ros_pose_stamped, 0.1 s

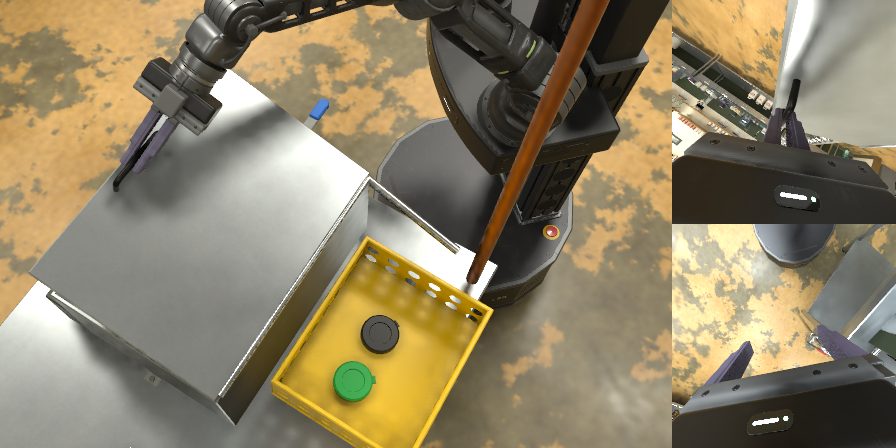R 549 -199 1067, 0 0 -100, 0 100 0, 110. L 768 272 1245, 72 37 -59, -65 65 -38, 10. Camera 592 862 2167, -8 -41 -91, -97 23 -1
right_pose: {position: {x: 0.5494, y: -0.1992, z: 1.0671}, orientation: {x: 0.000, y: -1.000, z: 0.000, w: 0.001}}
right_gripper: {position: 0.1100}
left_pose: {position: {x: 0.7682, y: 0.2725, z: 1.2450}, orientation: {x: -0.417, y: 0.788, z: -0.005, w: 0.452}}
left_gripper: {position: 0.0099}

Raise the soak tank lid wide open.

right_pose: {position: {x: 0.5487, y: -0.1989, z: 1.0673}, orientation: {x: 0.000, y: -1.000, z: 0.000, w: 0.000}}
left_pose: {position: {x: 0.7455, y: 0.2947, z: 1.2943}, orientation: {x: -0.423, y: 0.781, z: -0.013, w: 0.458}}
left_gripper: {position: 0.0005}
